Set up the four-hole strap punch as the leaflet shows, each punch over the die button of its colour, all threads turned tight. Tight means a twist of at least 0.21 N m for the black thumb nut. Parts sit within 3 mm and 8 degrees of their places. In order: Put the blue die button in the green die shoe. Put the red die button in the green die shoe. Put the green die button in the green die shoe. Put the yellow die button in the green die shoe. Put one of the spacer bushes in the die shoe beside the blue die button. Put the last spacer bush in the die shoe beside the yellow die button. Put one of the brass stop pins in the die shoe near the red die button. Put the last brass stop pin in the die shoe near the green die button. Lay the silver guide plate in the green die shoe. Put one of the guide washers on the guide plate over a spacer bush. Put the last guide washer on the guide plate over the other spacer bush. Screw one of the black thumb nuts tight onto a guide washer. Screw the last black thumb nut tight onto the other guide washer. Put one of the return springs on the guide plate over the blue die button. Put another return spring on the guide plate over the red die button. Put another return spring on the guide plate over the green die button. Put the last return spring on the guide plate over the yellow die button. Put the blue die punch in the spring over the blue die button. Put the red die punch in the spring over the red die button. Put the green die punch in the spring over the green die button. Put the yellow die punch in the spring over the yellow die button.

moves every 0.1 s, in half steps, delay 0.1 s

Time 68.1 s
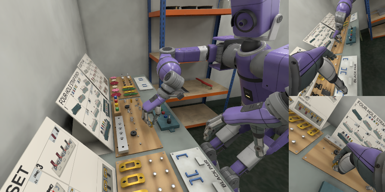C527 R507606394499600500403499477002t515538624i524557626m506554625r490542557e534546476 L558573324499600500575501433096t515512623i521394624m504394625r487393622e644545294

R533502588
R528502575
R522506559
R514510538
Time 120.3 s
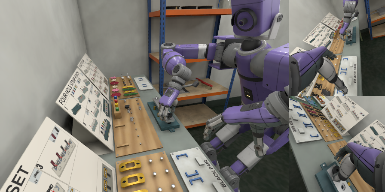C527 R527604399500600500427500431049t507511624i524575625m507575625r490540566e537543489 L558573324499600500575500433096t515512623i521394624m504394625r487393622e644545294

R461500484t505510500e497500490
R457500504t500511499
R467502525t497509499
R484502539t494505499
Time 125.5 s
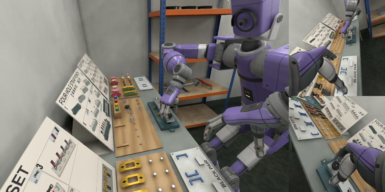C527 R529604403500600500427500431060t515500624i524575625m507575625r490540566e539543495 L558573324500600500575501433096t515512623i521394624m504394625r487393622e644545294

Rt499510500
hold
Rt500501500i500498500m500497500
Rt500504500i500496500m500495500
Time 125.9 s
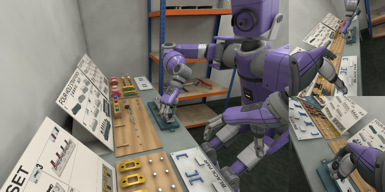C527 R529604403500600500427500431042t515518625i524575625m507575625r490540566e539543495 L558573324499600500575501433096t515512623i521394624m504394625r487393622e644545294

Rt500505500
Ri500496500m500495500
Rt500505500i500496500m500495500
Rt500505500i500496500m500495500
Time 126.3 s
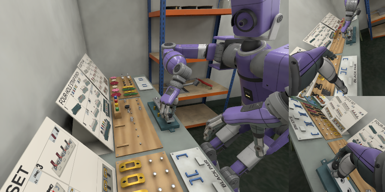C527 R529604403500600500427500431033t515522625i524571625m507570625r490540566e539543495 L558573324499600500575501433096t515512623i521394624m504394625r487393622e644545294

Rt500505500i500496500m500495500
Rt500502500i500496500m500495500
Rt500499500i500496501m500499500
Ri500496500
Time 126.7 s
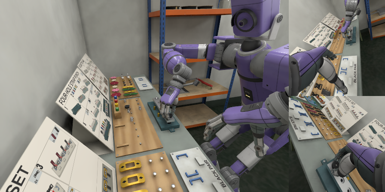C527 R529604403500600500427500431025t515525625i524566625m507565626r490540566e539543495 L558573324499600500575501433096t515512623i521394624m504394625r487393622e644545294

Ri499495500
Rt500508499i499496499m500496499
Rt502520495i498491497m499491497r500500498
Rt503530490i498486495m499486494r500500497
R500500502500502500500t503530489i498485495m499486494
R500498500500518500500t503526491i498486495m500488495r500500497
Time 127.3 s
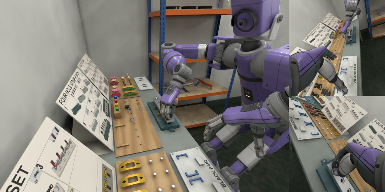C527 R529604403500600500427500432021t515527624i524563625m506563625r490540564e539543495 L558573324499600500575501433096t515512623i521394624m504394625r487393622e644545294

R500498500500534500500r500500497e491496473
R500500500500540500500
R500500500500542500500t506527490m499487494r500500497
R500498500500542500500t508530489i497485495m498484493
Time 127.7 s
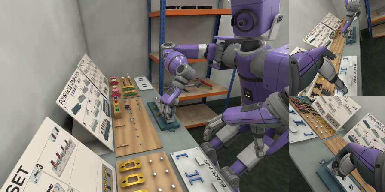C527 R529604403500600500415500448020t511528624i524562625m507564625r490540561e537543490 L558573324500600500575501433096t515512623i521394624m504394625r487393622e644545294

R498498502502542500500t511533487i497484494m498482492r500501497
R498498502502544500500t512534485i496483493m498481490
R500498502500540500500t513535485m499481491
R500498502500530500500m499482491r500501499
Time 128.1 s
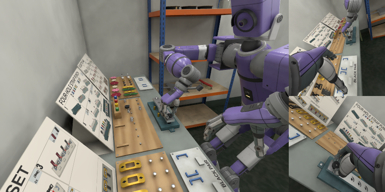C527 R529604403500600500403500476019t510528624i525561625m506563625r490541557e535545482 L558573324499600500575501433096t515512623i521394624m504394625r487393622e644545294

R500498502502520500500
R500498502502516500500t514535485r500501499
R500498502500516500500
R500498502500516500500
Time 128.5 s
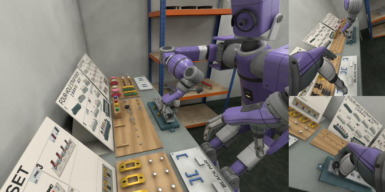C527 R529604403500600500400500493019t509529624i524562625m505564625r490542556e534546477 L558573324499600500575501433096t515512623i521394624m504394625r487393622e644545294

R500498502500516500500t516535485i497482493r500501500
R500498502500516500500
R500498502500516500500
R500500500500496500500
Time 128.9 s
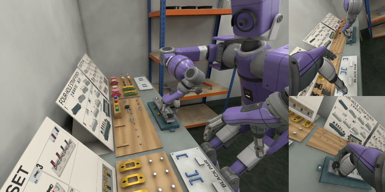C527 R529604403500600500400500504019t509528624i524561625m505564625r490543556e534547474 L558573324499600500575501433096t515512623i521394624m504394625r487393622e644545294

Rt517535484
hold
hold
hold
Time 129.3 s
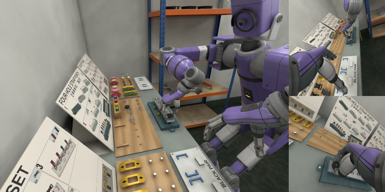C527 R529604403500600500400500501019t510528624i525562625m505563625r490543556e534547475 L558573324499600500575501433096t515512623i521394624m504394625r487393622e644545294

Rt512524492i497488496m500488495
Rt503506499i499497499m500497499
Rt500499500i500501500m500501500
Rt500499500i500502500m500501500
Rt501499500i500502500m500502500
Rt501498500i500502500m500502500
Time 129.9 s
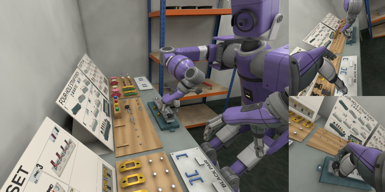C527 R529604403500600500400500502023t509526624i525563625m505565625r490543556e534547475 L558573324499600500575501433096t515512623i521394624m504394625r487393622e644545294

Rt503494500i500507500m500507500r500499502
Rt505492500i500509500m501508500r500499505
Rt504496500i499507500m501506500r500499505
Rt503499500m501502500r500499505
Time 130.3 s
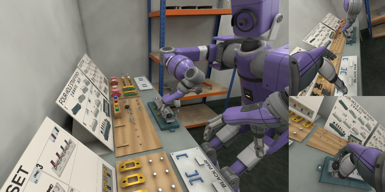C527 R529604403500600500400500502038t513519624i525571625m505572625r490542559e534547475 L558573324499600500575501433096t515512623i521394624m504394625r487393622e644545294

R500496500r500499505
R500486500t501501500r500499504
R498472502r500499503
R489462509
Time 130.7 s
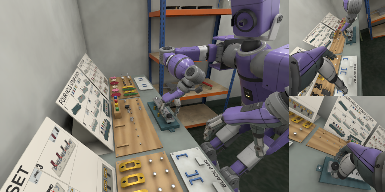C527 R529602403500600500400500502038t515520624i524573625m506573625r490541565e534546475 L558573324499600500575501433096t515512623i521394624m504394625r487393622e644545294

R474462519500502500500
R454478533500504500500
R437492546500512500500
R432498551500524500500
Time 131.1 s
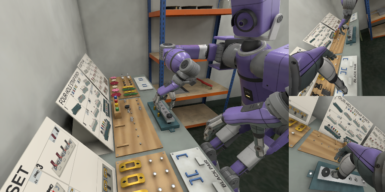C527 R522596408500600500400500505038t515520624i524573625m506573625r490540566e535542481 L558573324499600500575501433096t515512623i521394624m504394625r487393622e644545294

R432500551500532500500
R432500549500536500500
R432500549500538500500
R430500551500538500500
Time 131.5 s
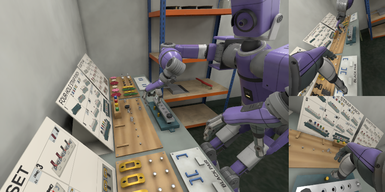C527 R507595419500600499404500528038t515520624i524573625m506573625r490540566e536542488 L558573324499600500575501433096t515512623i521394624m504394625r487393622e644545294

R432502551502538500500
R430500553502538502500
R432500551500536502500
R432500549500536502500
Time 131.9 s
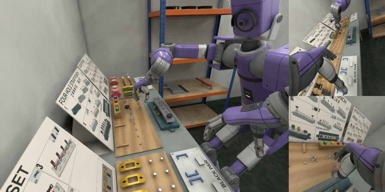C527 R492595431500600500416500554038t515520624i524573625m506573625r490540566e537542489 L558573324499600500575501433096t515512623i521394624m504394625r487393622e644545294

R432500549500536500500
R435502547500536500500
R437508548502538502500
R446518539502536502500
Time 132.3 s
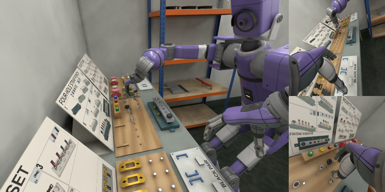C527 R478596442501600499434501575038t515520624i524573625m506573625r490540566e536543487 L558573324499600500575501433096t515512623i521394624m504394625r487393622e644545294

R461526528500536500500
R478530516500536500500
R491526505502532502500
R498514500502518502500
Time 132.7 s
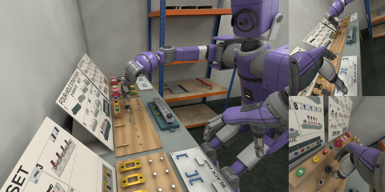C527 R471601448501600499457501590038t515520624i524573625m506573625r490540566e534546480 L558573324499600500575500433096t515512623i521394624m504394625r487393622e644545294

hold
hold
R500514500
R500532500
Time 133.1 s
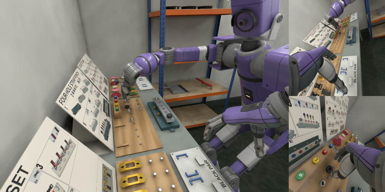C527 R471603447500600500461500592038t515520624i524573625m506573625r490540566e534547477 L558573324499600500575501433096t515512623i521394624m504394625r487393622e644545294

R500546500500498500500
R500552498t500502500i500497500m500497500
R500544498t500504500i500495500m500495500
R498528500i500495500m500495500
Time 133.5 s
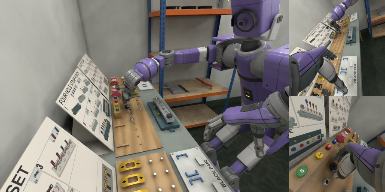C527 R471613447500600500461500592036t515521624i524572625m506572625r490540566e534551476 L558573324499600500575501433096t515512623i521394624m504394625r487393622e644545294

R500514500t500504500i500495500m500495500
R500504500t500503500i500495500m500495500
R500500500t500503500i500495500m500495500
Rt500503500i500495500m500495500
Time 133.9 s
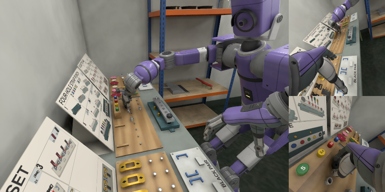C527 R471615447500600500461500592026t515525624i524565626m506565626r490540566e534553475 L558573324499600500575501433096t515512623i521394624m504394625r487393622e644545294

Rt500499500i500499500m500497500
Rt501505499i499498499m500498499
Rt501511497i499496498m500496497r500500497
Rt501516496i499494498m500495497
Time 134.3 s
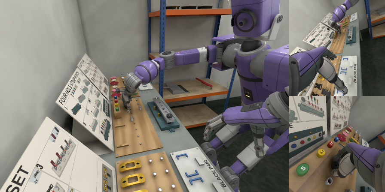C527 R471615447500600500461500592024t515524624i524564625m506563626r490540566e534553475 L558573324499600500575501433096t515512623i521394624m504394625r487393622e644545294

R500496500i499493498r500500497
R500490500m500494498r500500497
R500482500t501513497r500500497
R500480500r500500497
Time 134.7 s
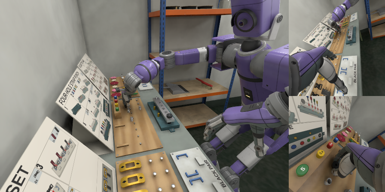C527 R471614447500600500461500592022t515526624i524564625m506563625r490540562e534553475 L558573324499600500575501433096t515512623i521394624m504394625r487393622e644545294

R500476500r500500497
R500472500
R502466500r500501498
R506464501500496500500
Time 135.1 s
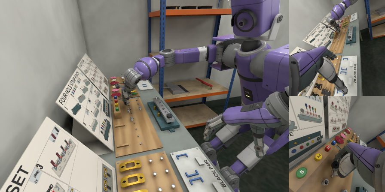C527 R471608447500600500460500592022t515526624i524564625m506563625r490540558e534550476 L558573324499600500575501433096t515512623i521394624m504394625r487393622e644545294

R514464503500484500500
R520464504500472500500r500501499
R528468505500464500500
R536476506500462498500
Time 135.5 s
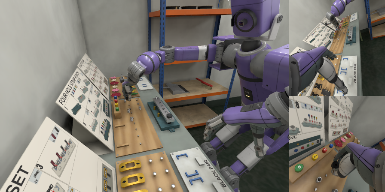C527 R474600448499600500447500585022t515526624i524564625m506563625r490542557e535546483 L558573324499600500575501433096t515512623i521394624m504394625r487393622e644545294

R542484506500464498500r499501499
R544492507498464500500
R543498509498464500500
R543498509500464498500
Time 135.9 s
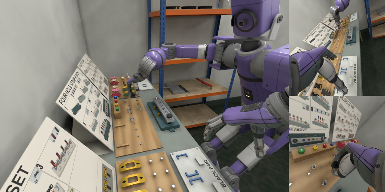C527 R483597449499600500426500567022t515526624i524564625m506563625r489543556e539543496 L558573324499600500575501433096t515512623i521394624m504394625r487393622e644545294

R544500507500464498500
R544500507500464500500
R544500507500464500500
R546500507500464498500
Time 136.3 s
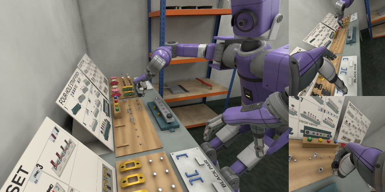C527 R492597451499600500411500545022t515526624i524564625m506563625r489543556e545543507 L558573324499600500575501433096t515512623i521394624m504394625r487393622e644545294

R545500509500464498500
R543500509498464500500
R544500507498464500500
R544500507500464498500
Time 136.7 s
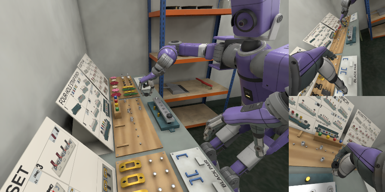C527 R502597452500600500402500518022t515526624i524564625m506563625r489543556e553543517 L558573324499600500575501433096t515512623i521394624m504394625r487393622e644545294

R540500506500464498500
R538500506500462500500
R534500506500464500500
R530502505500464500500
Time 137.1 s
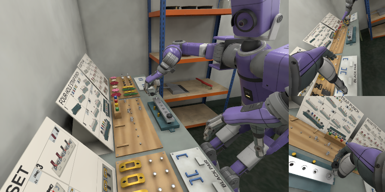C527 R511597453500600500400500491022t515526624i524564625m506563625r489543556e561543526 L558573324499600500575501433096t515512623i521394624m504394625r487393622e644545294

R526504505498464498500
R520504504498464498500
R514506503500464500500
R508506503500466500500
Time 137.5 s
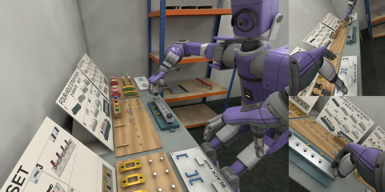C527 R516598454500600500407500464022t515526624i524564625m506563625r489543556e569543531 L558573324499600500575501433096t515512623i521394624m504394625r487393622e644545294

R504504500500478500500
hold
hold
hold
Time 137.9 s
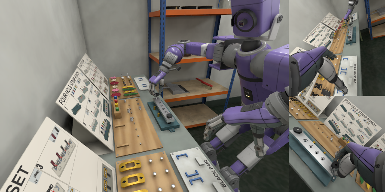C527 R517599454500600500412500452022t515526624i524564625m506563625r489543556e572543533 L558573324499600500575501433096t515512623i521394624m504394625r487393622e644545294

R500504500
R500508502
R498510502
R498512500t500513497
R500512498
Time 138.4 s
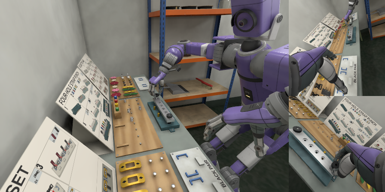C527 R517600454500600500412500453022t515526624i524564625m506563625r489543556e572544533 L558573324499600500575501433096t515512623i521394624m504394625r487393622e644545294

R502512500
R502510500e498492500
R500506500e498496498
hold
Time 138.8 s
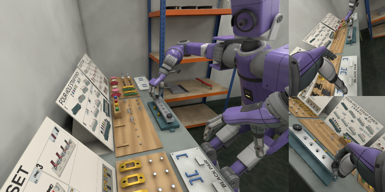C527 R517602454500600500412500453022t515527624i524564625m506563625r489543556e572544533 L558573324499600500575501433096t515512623i521394624m504394625r487393622e644545294

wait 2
R500504500t501509498i500495499m500496499
Rt500503500i500499500m500499500
Rt500499500i500501500m500501500
Rt500499500i499502500m500501500
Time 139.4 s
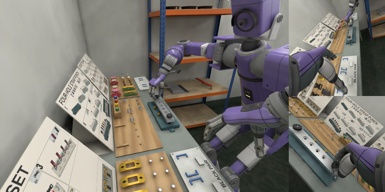C527 R517602454500600500412500453023t515526624i524564625m506564625r489543556e572544533 L558573324499600500575501433096t515512623i521394624m504394625r487393622e644545294

R496504498t500498500i500502500m500502500
R492502495t500498500i500503500m500503500
R489502493t500494500i500507500m500508500r500499502
R489502491t501493500i500509500m500509500r500499505
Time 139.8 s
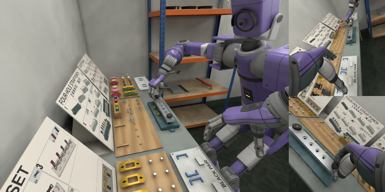C527 R516603454500600500412500452028t514523624i524566625m506565625r489543556e571544533 L558573324499600500575501433096t515512623i521394624m504394625r487393622e644545294

R490502477t502494500r501497507
R492502463m500504500r501498506
R480500464r501499505
R467500474t501503500r500500503
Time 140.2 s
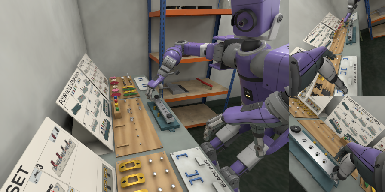C527 R514604449500600500412500453049t515511624i524575625m506575625r490540563e566544529 L558573324499600500575501433096t515512623i521394624m504394625r487393622e644545294

R458502496t499505500
R460502516t497507499
R474500533t494507499
R495502546t492503499
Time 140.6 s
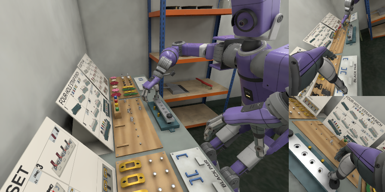C527 R506603446500600500412500453044t522516624i524575625m506575625r490540565e561545526 L558573324499600500575501433096t515512623i521394624m504394625r487393622e644545294

R519504544t491497500
R539506530t493492501
R545504509t497489502
R541502488t501490502e508496505
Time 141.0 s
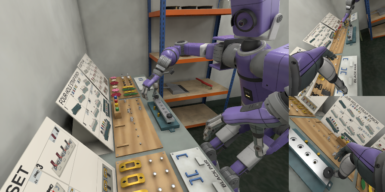C527 R509603454500600500412500453037t511524623i524575625m506576625r490540565e568545531 L558573324499600500575501433096t515512623i521394624m504394625r487393622e644545294

R525502468t504493501e485494490
R506502458t507497501
R484500464t506501500
R467500474t506505500
